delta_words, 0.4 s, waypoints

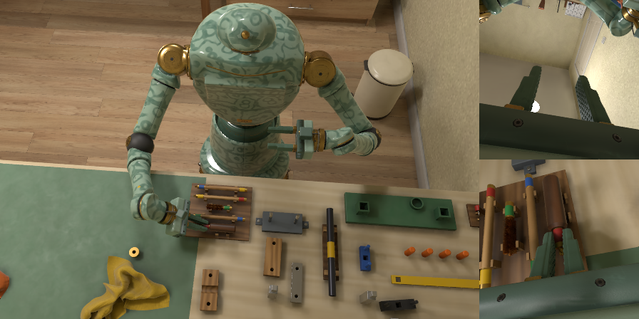R -111 1252 414, 76 64 -6, -8 0 -100, 11. L 100 1037 615, -100 0 5, -5 0 -100, 46. Base. Camera 1295, 0 89 46, 100 0 0

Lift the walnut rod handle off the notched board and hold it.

R right 1 up 115 away 111 tipaway 0 close 11 L right 0 B500500500
